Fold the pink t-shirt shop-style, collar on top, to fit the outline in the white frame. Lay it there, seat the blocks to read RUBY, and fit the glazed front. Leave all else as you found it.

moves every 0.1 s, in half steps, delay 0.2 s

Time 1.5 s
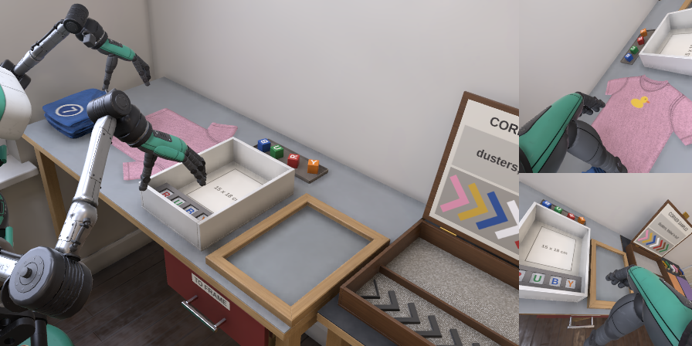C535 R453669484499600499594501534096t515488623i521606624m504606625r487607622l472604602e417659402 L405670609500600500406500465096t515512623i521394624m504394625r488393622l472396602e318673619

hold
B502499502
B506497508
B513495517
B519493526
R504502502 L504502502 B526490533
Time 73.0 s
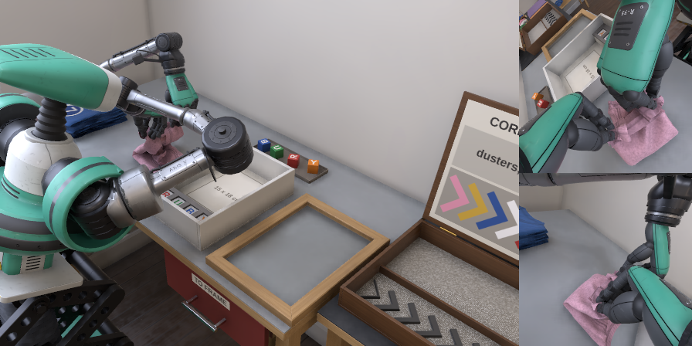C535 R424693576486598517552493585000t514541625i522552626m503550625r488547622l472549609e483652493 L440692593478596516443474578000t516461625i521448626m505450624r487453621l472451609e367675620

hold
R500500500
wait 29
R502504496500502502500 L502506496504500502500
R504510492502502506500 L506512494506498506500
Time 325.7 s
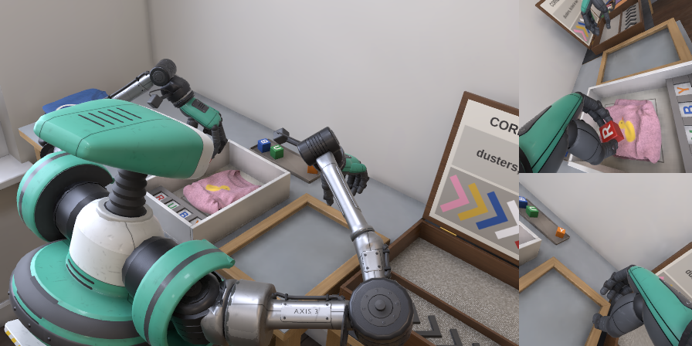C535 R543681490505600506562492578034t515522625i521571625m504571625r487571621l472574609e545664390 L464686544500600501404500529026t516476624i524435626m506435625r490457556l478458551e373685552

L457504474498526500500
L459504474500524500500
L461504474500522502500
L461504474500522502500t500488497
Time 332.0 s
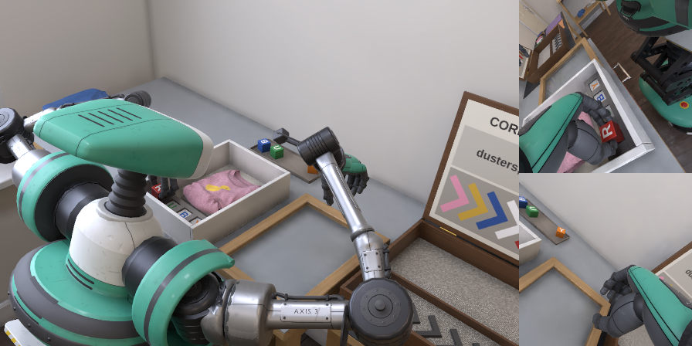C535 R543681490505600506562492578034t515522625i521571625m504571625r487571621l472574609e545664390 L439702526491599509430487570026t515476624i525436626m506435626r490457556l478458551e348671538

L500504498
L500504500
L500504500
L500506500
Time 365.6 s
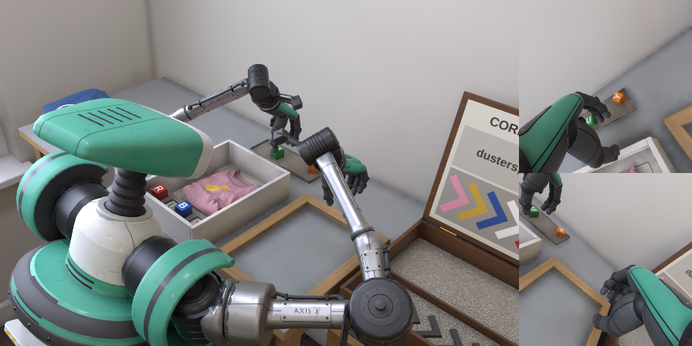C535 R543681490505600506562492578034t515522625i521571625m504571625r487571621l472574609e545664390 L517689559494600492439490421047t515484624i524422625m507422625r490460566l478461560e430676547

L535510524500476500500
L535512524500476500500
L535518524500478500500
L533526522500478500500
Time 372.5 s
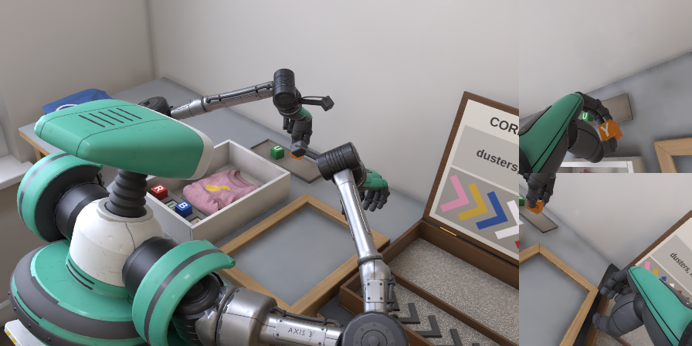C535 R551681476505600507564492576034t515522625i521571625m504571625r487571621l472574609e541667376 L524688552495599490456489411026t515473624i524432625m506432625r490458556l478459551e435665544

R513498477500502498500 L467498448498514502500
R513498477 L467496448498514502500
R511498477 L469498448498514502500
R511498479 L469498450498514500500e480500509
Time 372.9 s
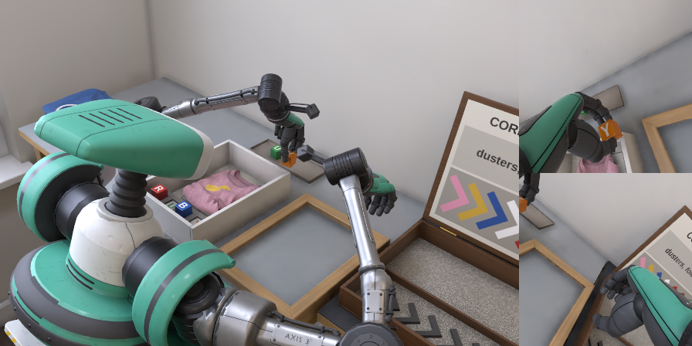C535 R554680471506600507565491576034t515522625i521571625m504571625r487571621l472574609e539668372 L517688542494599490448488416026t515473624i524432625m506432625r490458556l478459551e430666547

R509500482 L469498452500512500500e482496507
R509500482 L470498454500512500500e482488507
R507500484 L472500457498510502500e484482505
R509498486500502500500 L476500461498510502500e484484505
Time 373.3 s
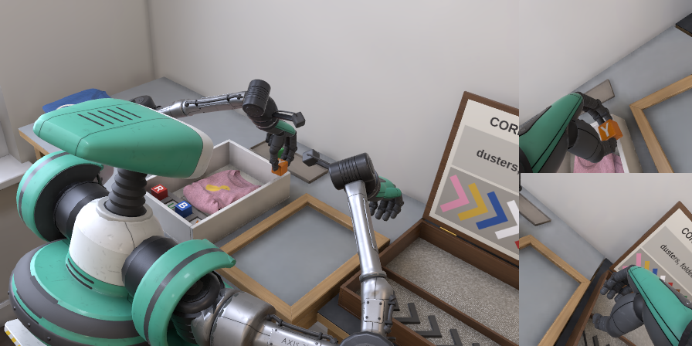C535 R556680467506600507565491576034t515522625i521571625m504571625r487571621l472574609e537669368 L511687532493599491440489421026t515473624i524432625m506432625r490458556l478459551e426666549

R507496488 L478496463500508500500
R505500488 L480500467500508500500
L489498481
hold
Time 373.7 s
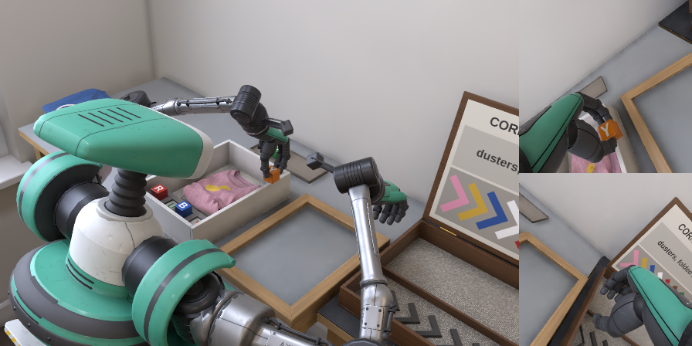C535 R558680465506600507565491575034t515522625i521571625m504571625r487571621l472574609e536669366 L507687524493599491435489424026t515473624i524432625m506432625r490458556l478459551e424664550

R500498500
R500498500 L500500500
hold
hold
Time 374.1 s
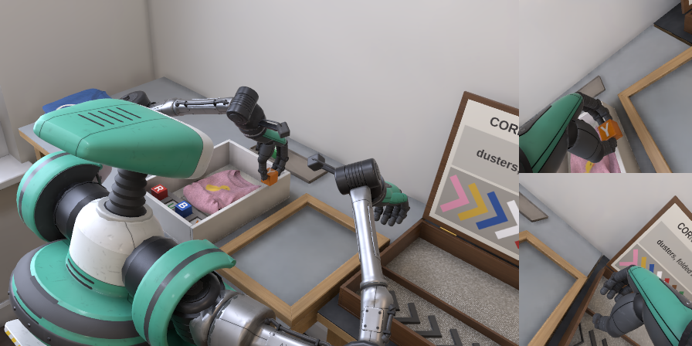C535 R558680464506600507565491575034t515522625i521571625m504571625r487571621l472574609e536669366 L506687524492599491435488425026t515473624i524432625m506432625r490458556l478459551e424664550

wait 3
R498498498 B499503499
B496513496
B491527492
B486539489
B484547487
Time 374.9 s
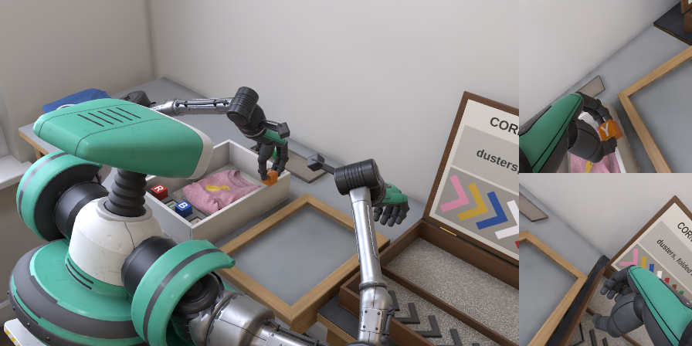C535 R556681464505600507566491575034t515522625i521571625m504571625r487571621l472574609e530669367 L505688524491599492434488426026t515473624i524432625m506432625r490458556l478459551e421664552

B483549486
B485547487
B487539489
B491527492
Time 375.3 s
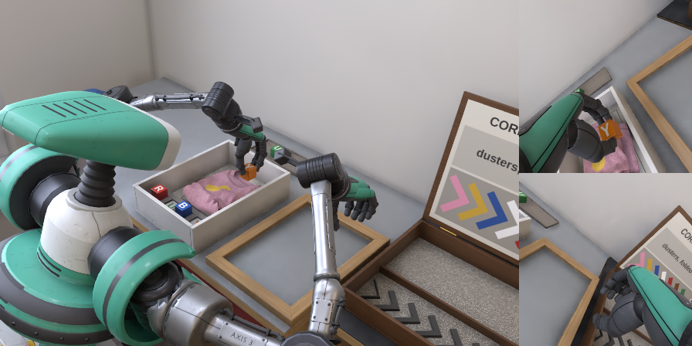C535 R540680468506600506568491572034t515522625i521571625m504571625r487571621l472574609e515669370 L491687529492599492432488428026t515473624i524432625m506432625r490458556l478459551e410664558

B495512496
R506502496
hold
hold
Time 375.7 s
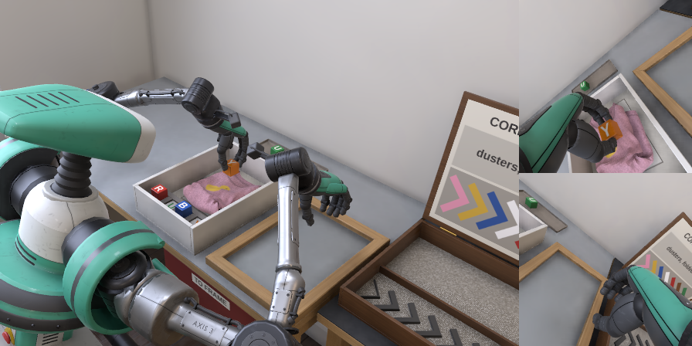C535 R530680471507600506570491571034t515522625i521571625m504571625r487571621l472574609e503669373 L482687533492599491430488429026t515473624i524432625m506432625r490458556l478459551e403664564

hold
hold
Lt501488497i499507498r500499500
hold
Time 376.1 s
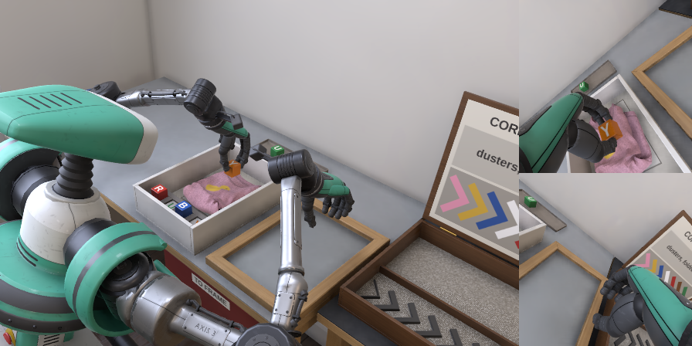C535 R531680470506600506570491571034t515522625i521571625m504571625r487571621l472574609e503669373 L483687533492599492430488429026t515473624i524432625m506432625r490458556l478459551e403664564

hold
hold
L491498490e494488500
L483500479e490478501
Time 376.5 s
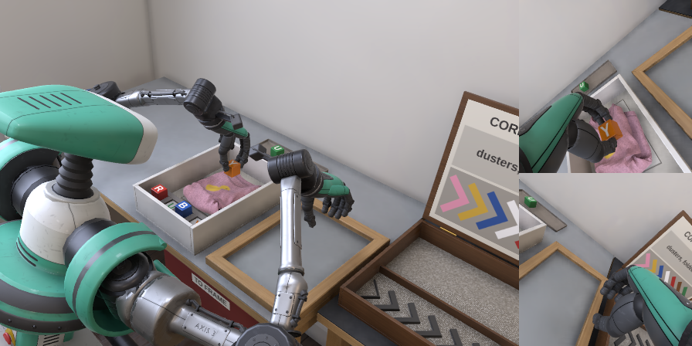C535 R531680470506600506570491571034t515522625i521571625m504571625r487571621l472574609e503669373 L483687533492599492430488429026t515473624i524432625m506432625r490457556l478459551e403664564

L476500469e490478501
L474502465e490478501
L472500461e488470499
L468502458e494476496
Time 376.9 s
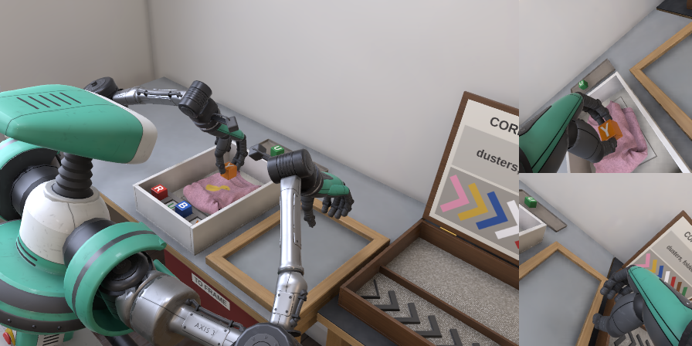C535 R531680470506600506570491571034t515522625i521571625m504571625r487571621l472574609e503669373 L480688528492599492430488429026t515473624i524432625m506432625r490457556l478459551e401660564

L468502456e494476496
L468504454e498476494
L468506454498502502500e496474494
L468508454e502484494
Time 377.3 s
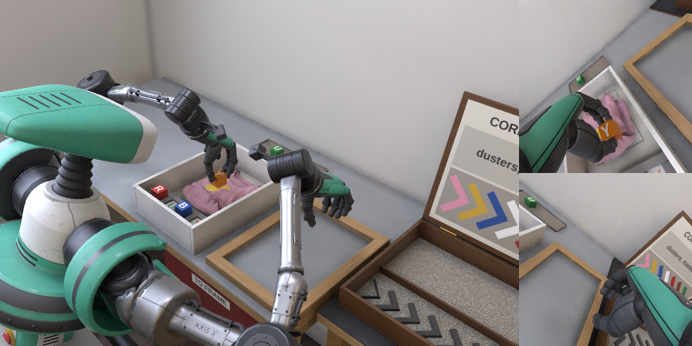C535 R531680470506600506570491571034t515522625i521571625m504571625r487571621l472574609e503669373 L474688520492599492430489429026t515473624i524432625m506432625r490457556l478459551e399654563

L470508456
L470512458e508486492
L472514461e501474488
L476514463e503478490
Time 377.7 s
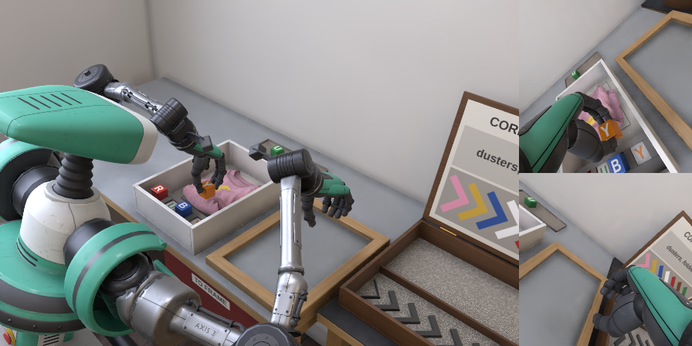C535 R531680470506600506570491571034t515522625i521571625m504571625r487571621l472574609e503669373 L468690510492599491430488430026t515473624i524432625m506432625r490457556l478459551e400651562

L480514467e508488492
L483514475
L489506487
L496500494500502500500
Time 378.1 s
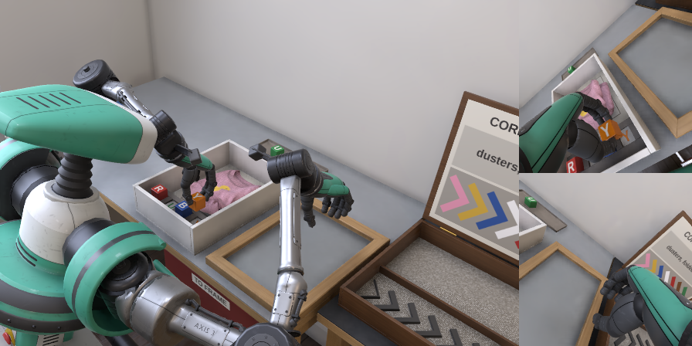C535 R531680470506600506570491571034t515522625i521571625m504571625r487571621l472574609e503670373 L463693503491599491430488430026t515473624i524432625m506432625r490457556l478459551e401648560

hold
hold
hold
L500502500
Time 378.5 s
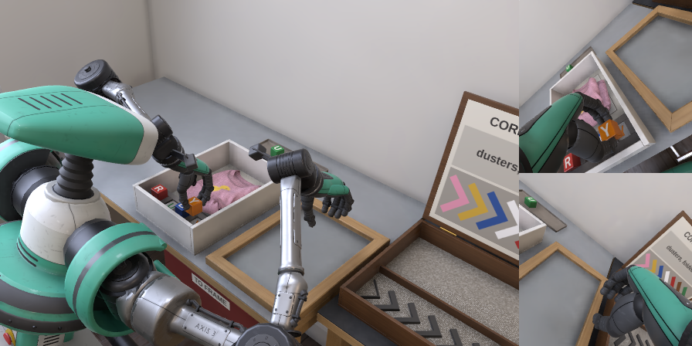C535 R531680470506600506570491571034t515522625i521571625m504571625r487571621l472574609e503670373 L462694502491599491429488430026t515473624i524432625m506432625r490457556l478459551e402648560

L502506502
L504508502
L504510502
L504510500
L502512500
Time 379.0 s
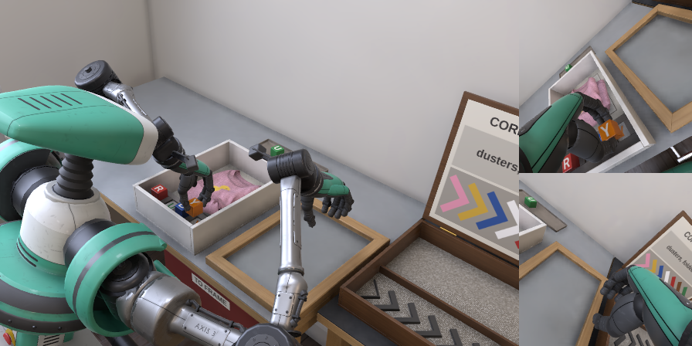C535 R531680470506600506570491571034t515522625i521571625m504571625r487571621l472574609e503670373 L463695502491599491429488430026t515473624i524432625m506432625r490457556l478459551e402649560

L500512500
L500512502
L500512502
L500512500
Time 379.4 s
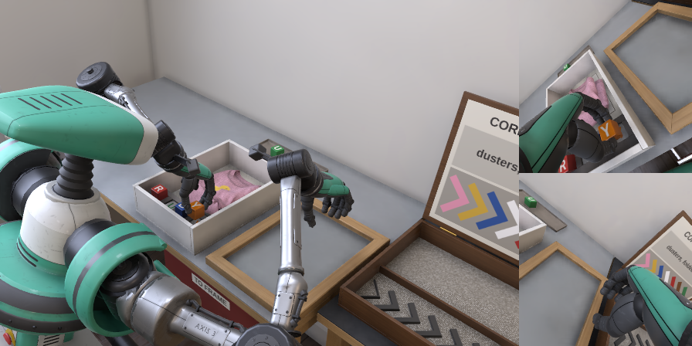C535 R531680470506600506570491571034t515522625i521571625m504571625r487571621l472574609e503670373 L463698503491599491429488430026t515473624i524432625m506432625r490457556l478459551e402650560

L500510498
L500510498
L498512500
L498512500m500508497
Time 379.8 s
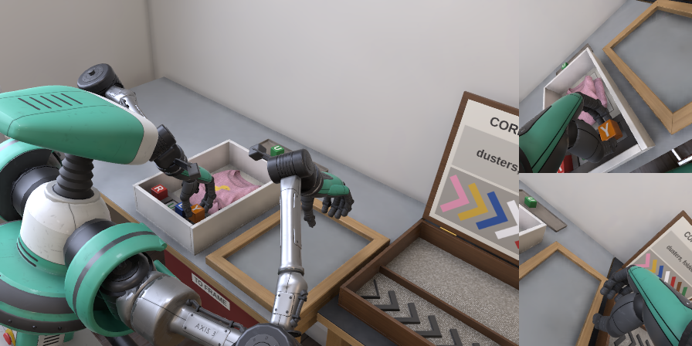C535 R531680470506600506570491571034t515522625i521571625m504571625r487571621l472574609e503670373 L463700503491599491429488430026t515473624i524432625m506432625r490457556l478459551e403651560

hold
L500502500
hold
hold
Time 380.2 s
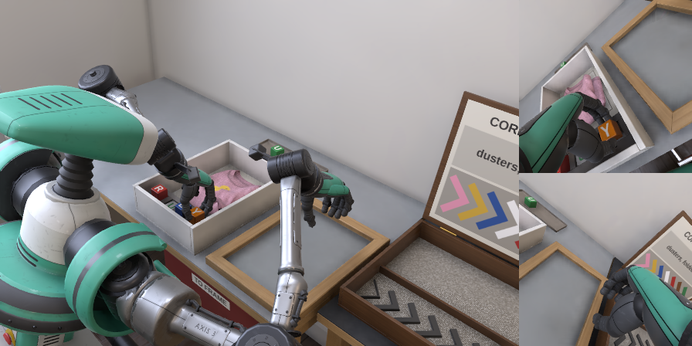C535 R531680470506600506570491571034t515522625i521571625m504571625r487571621l472574609e503670373 L463702503491599491429488430026t515473624i524433625m507433625r490457556l478459551e403652561

L500500500
hold
L502500498
hold
L502500498
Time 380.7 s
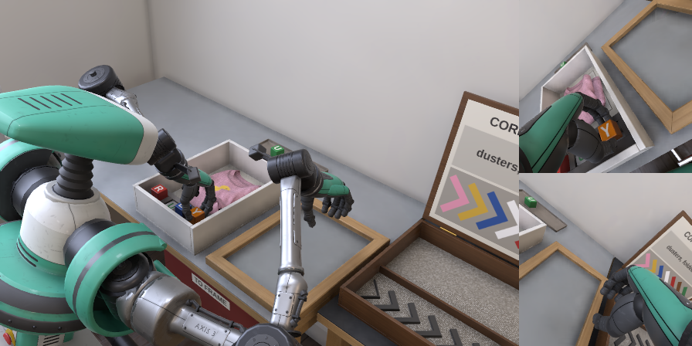C535 R531680470506600506570491571034t515522625i521571625m504571625r487571621l472574609e503670373 L463702503491599491429488430026t515473624i524433625m507433625r490457556l478459551e403652560

L502502498
L500504500
L500506500
L500506500
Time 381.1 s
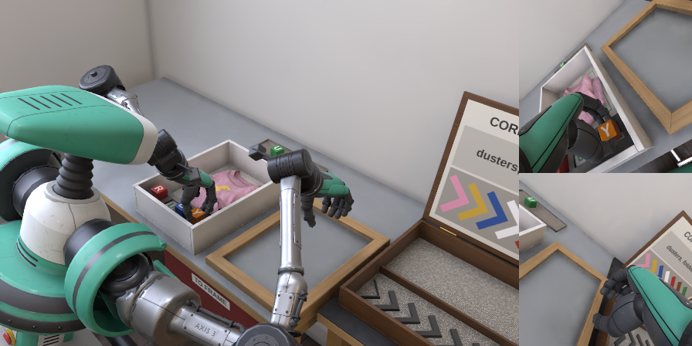C535 R531680470506600506570491571034t515522625i521571625m504571625r487571621l472574609e503670373 L464702502491599491429488430026t515473624i524433625m507433624r490457556l478459551e404652560

L500508500
L500500500m500505498
hold
L498498502
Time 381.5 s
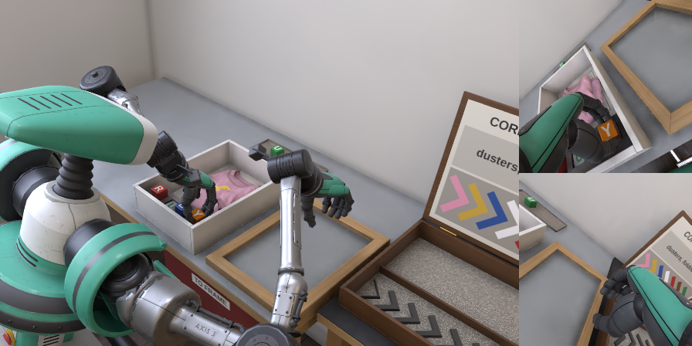C535 R531680470506600506570491571034t515522625i521571625m504571625r487571621l472574609e503670373 L464703502491599491429488430026t516474624i524433625m507433624r490457556l478459551e404652560

hold
hold
hold
hold
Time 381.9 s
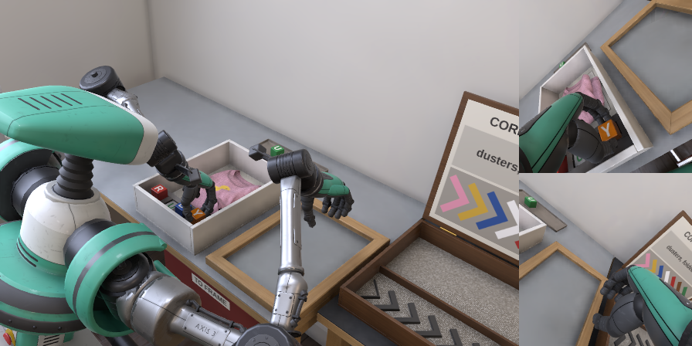C535 R531680470506600506570491571034t515522625i521571625m504571625r487571621l472574609e503670373 L464703502491599491429488430026t516474624i524433625m507433624r490457556l478459551e404652560

L498498500498498496500
L498496502494498494500
L496496502492498492500
L496496502491500490500
L496496500491500490500
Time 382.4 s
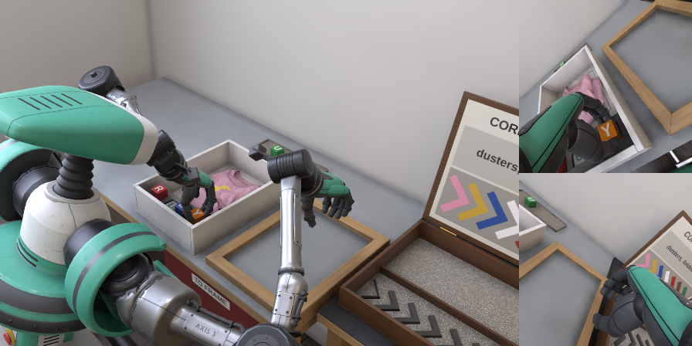C535 R531680470506600506570491571034t515522625i521571625m504571625r487571621l472574609e503670373 L464702502494599489430488430026t515474624i524433625m507433624r490457556l478459551e401653562

L498496500492500492500
hold
L500500500498498498500
hold
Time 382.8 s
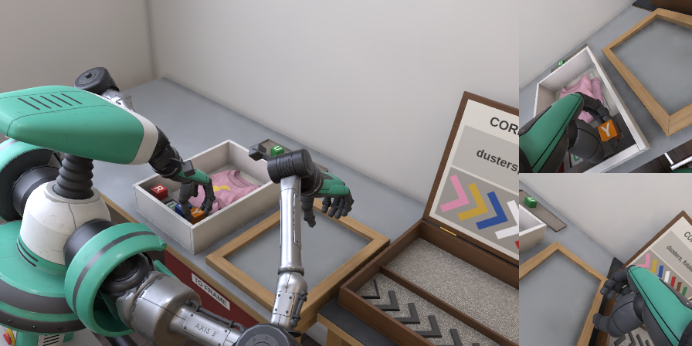C535 R531680470506600506570491571034t515522625i521571625m504571625r487571621l472574609e503670373 L463702502500599483429488431026t515474624i524433625m507433624r490457556l478459551e398655564

hold
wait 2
L500498498
hold
hold
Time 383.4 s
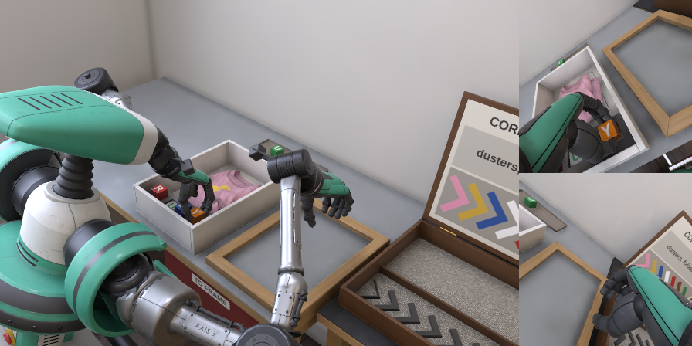C535 R531680470506600506570491571034t515522625i521571625m504571625r487571621l472574609e503670373 L463702502500599483430488430026t515474624i524433625m507433624r490457556l478459551e398655564

L500500500
L500502500
L500504498
L500504498
L500504500
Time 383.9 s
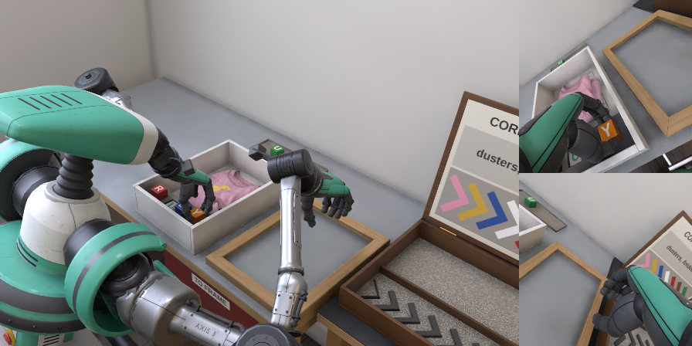C535 R531680470506600506570491571034t515522625i521571625m504571625r487571621l472574609e503670373 L464702502500599483430488430026t515474624i524433625m507433624r490457556l478459551e398655564

L500504500
L498504500
L498504498
L500504500
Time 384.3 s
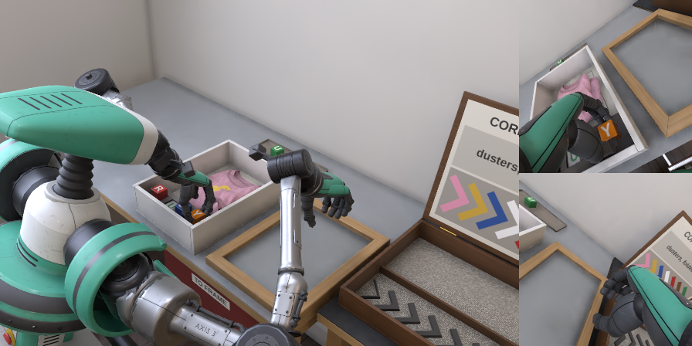C535 R531680470506600506570491571034t515522625i521571625m504571625r487571621l472574609e503670373 L464703502500599483430488430026t515474624i524433625m507433624r490457556l478459551e399656564

L500506500
hold
L500498500
hold
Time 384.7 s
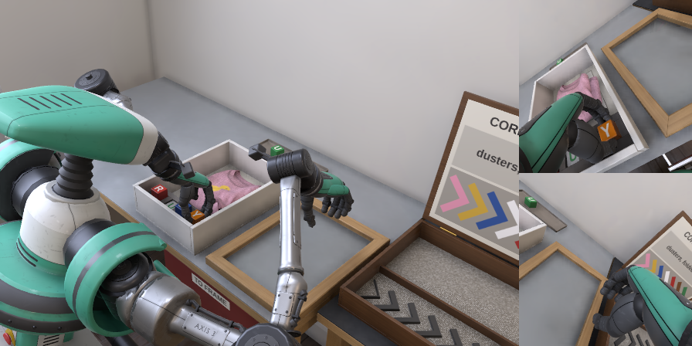C535 R531680470506600506570491571034t515522625i521571625m504571625r487571621l472574609e503670373 L464704502500599483430488430026t515474624i524433625m507433624r490457556l478459551e399656564

hold
hold
hold
hold
Lt501492498i499504499m499503499
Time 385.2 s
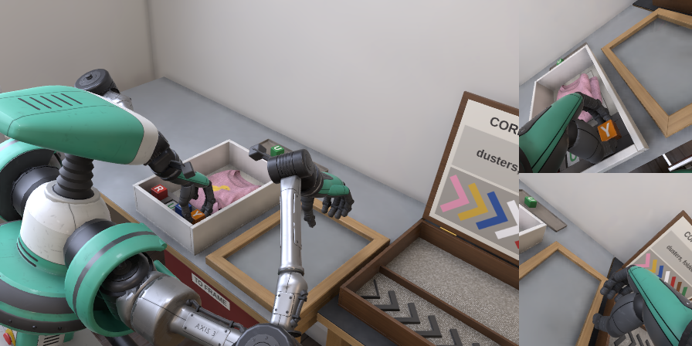C535 R531680470506600506570491571034t515522625i521571625m504571625r487571621l472574609e503670373 L464703502500599483430488430026t515474624i524433625m507433624r490457556l478459551e399656564

Lt500499500i500501500m500501500
L502500502t500501500i500499500m500499500
Lt500501500i500498500m500498500
Lt500501500i500498500m500498500
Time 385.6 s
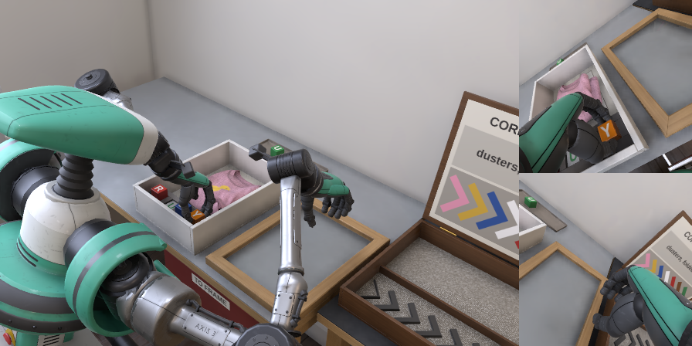C535 R531680470506600506570491571034t515522625i521571625m504571625r487571621l472574609e503670373 L464703502500599483430488430029t515475625i524433625m507432624r490457556l478459551e399656564

L500498500t500501500i500498500m500498500
Lt500501500i500499500m500499500
hold
hold
L500490500t500501500r500501502l500501502
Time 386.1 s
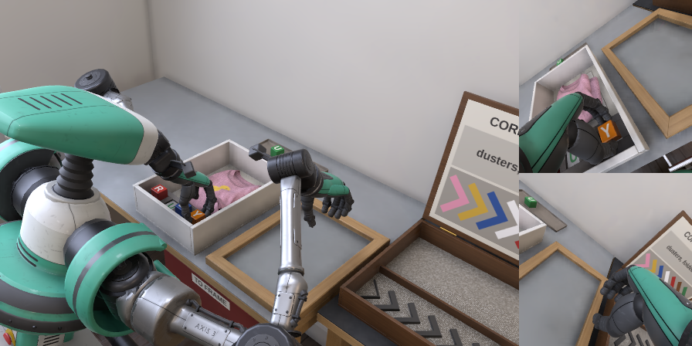C535 R531680470506600506570491571034t515522625i521571625m504571625r487571621l472574609e503670373 L464703502500599483430488430032t515477624i524430625m507430624r490457556l478459551e399656564

L500482500i500499501m500499501r500500504l500502505
L500474500r500501504l500501504
L500470502500502502500i500499500r500503504
L502466504502502502500r500502504l501500502
L502464506504502504500r500501505
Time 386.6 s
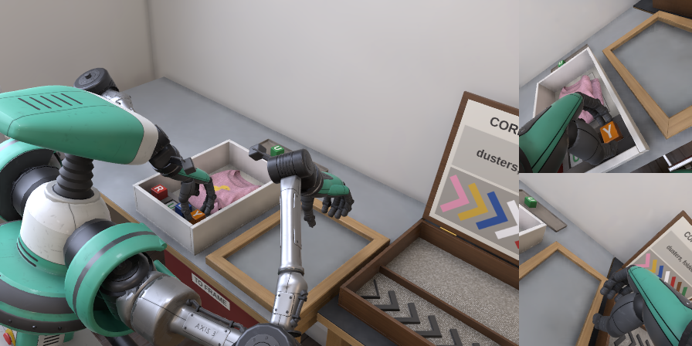C535 R531680470506600506570491571034t515522625i521571625m504571625r487571621l472574609e503670373 L464700502500599483429488430034t515478624i524429626m507429625r490458560l478460555e398654564

L504466506504502504500l500500502
L504468508504502504500l500500502
L504472508
L504478508502502502500l500500501
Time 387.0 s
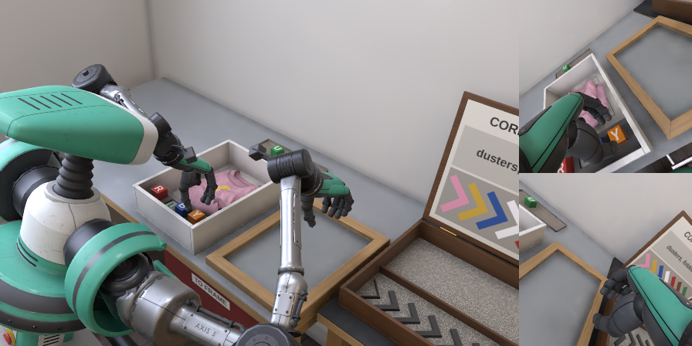C535 R531680470506600506570491571034t515522625i521571625m504571625r487571621l472574609e503670373 L465693504498599485429488431034t515478624i524429625m507429625r490460566l478460557e398652562

L502486506l500500501
L500494502
hold
hold
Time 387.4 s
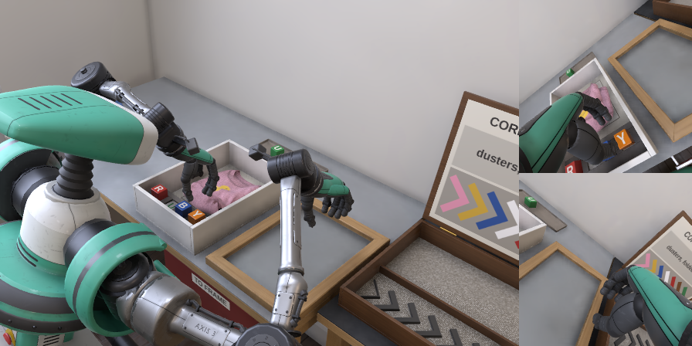C535 R531680470506600506570491571034t515522625i521571625m504571625r487571621l472574609e503670373 L465689505496599486428488432034t515478624i524429625m507429625r490460566l478460559e398651562

L507498512t500505500i500495500m499495500
L513496523502500500500
L518496533502502502500i500496500m500496500
L518496537e486500505
L520494541
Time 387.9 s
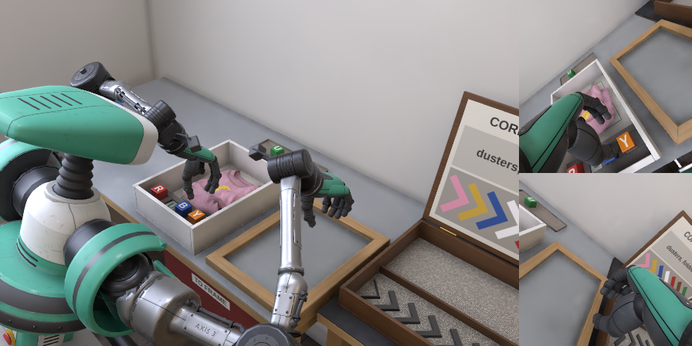C535 R531680470506600506570491571034t515522625i521571625m504571625r487571621l472574609e503670373 L467689508496599487428488432043t515482624i524424625m506424625r490460566l478460559e397651563

L522492543502502500500
L524494545
L527494549502504502500
L529496551
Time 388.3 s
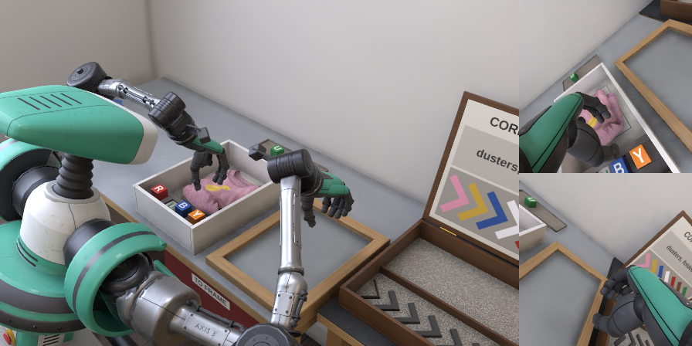C535 R531680470506600506570491571034t515522625i521571625m504571625r487571621l472574609e503670373 L471687517495599488427488433044t514482624i524424625m506424625r490460566l478460559e395652564

L531496552502502500500
L531498554502504500500
L531498558502504500500
L531498560502504500500e496502502
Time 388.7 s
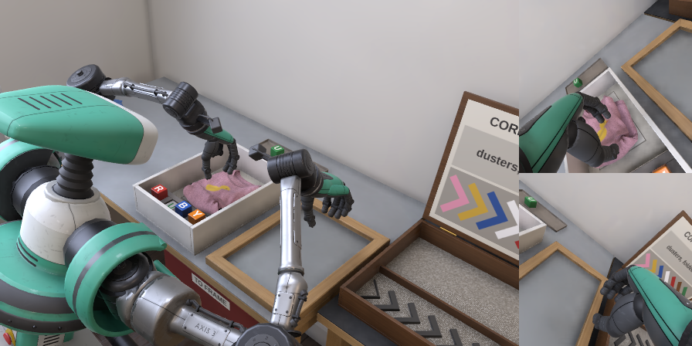C535 R531680470506600506570491571034t515522625i521571625m504571625r487571621l472574609e503670373 L477687527493599489426488434044t514482624i524424625m507424625r490460566l478460559e394654565

L533500562502504500500
L535500562502506500500
L535500564502506500500
L535500564502504500500
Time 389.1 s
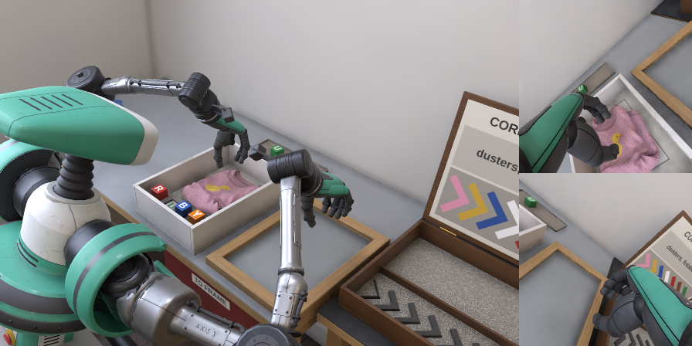C535 R531680470506600506570491571034t515522625i521571625m504571625r487571621l472574609e503670374 L483687540492599490424488436044t514482624i524424625m507424625r490460566l478460559e394656566

L535500564502504500500
L537500564502506500500e514504495
L537502564502506500500e516500493
L535500564502504500500
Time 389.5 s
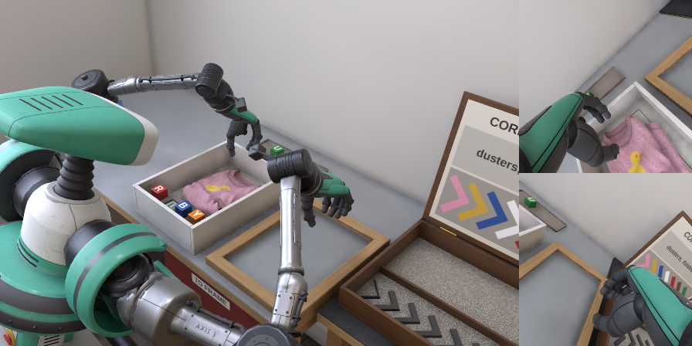C535 R531680470506600506570491571034t515522625i521571625m504571625r487571621l472574609e503670373 L491687553491599491422487439044t514482624i524424625m507424625r490460566l478460559e397658565

L533502560502504500500
L533502558502506500500
L533502556
L531504554502504498500
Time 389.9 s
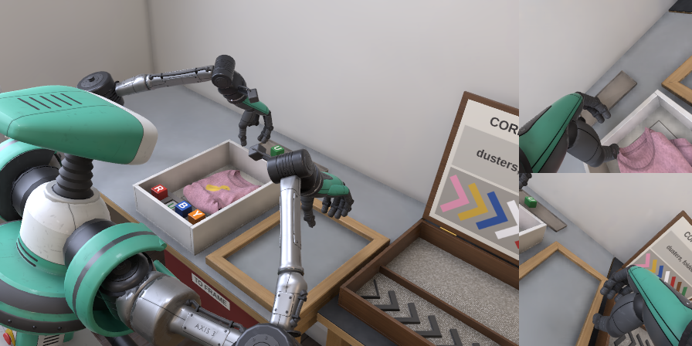C535 R531680470506600506570491571034t515522625i521571625m504571625r487571621l472574609e503670373 L498687566490599492419487442044t515482624i524424625m507424625r490460566l478460559e402658563

L529508551502504498500
L527514549
L526522547502502500500
L524530545502504500500
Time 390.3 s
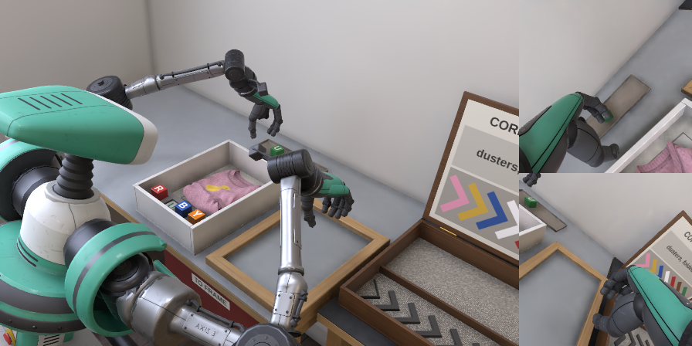C535 R531680470506600506570491571034t515522625i521571625m504571625r487571621l472574609e503670373 L504689577490599493418487445044t515482624i524424625m507424625r490460566l478460559e408660560

L522534541
L520536539500502498500
L520536535500502498500
L518534531
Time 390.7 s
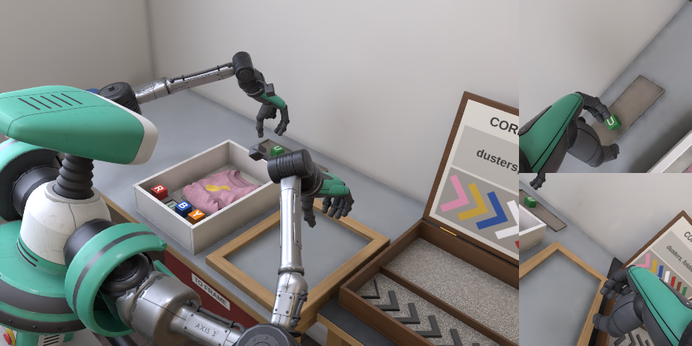C535 R531680470506600506570491571034t515522625i521571625m504571625r487571621l472574609e503670373 L508695586489599493417487446044t515482624i524424625m507424625r490460566l478460559e414663557

L515534527502502500500
L515530527502502500500
L513526521
L507516514
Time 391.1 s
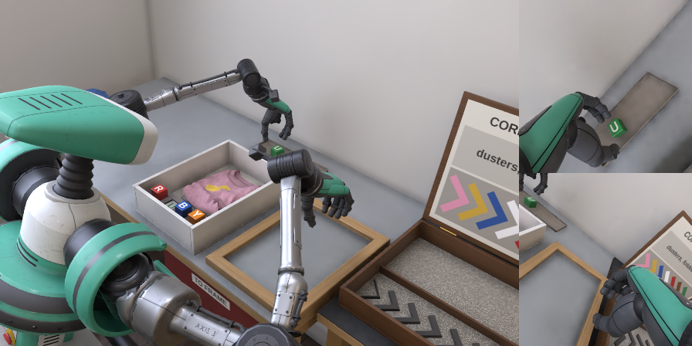C535 R531680470506600506570491571034t515522625i521571625m504571625r487571621l472574609e503670373 L512702592489599494416487448044t515482624i524424625m507424625r490460566l478460559e420666553

hold
hold
hold
hold
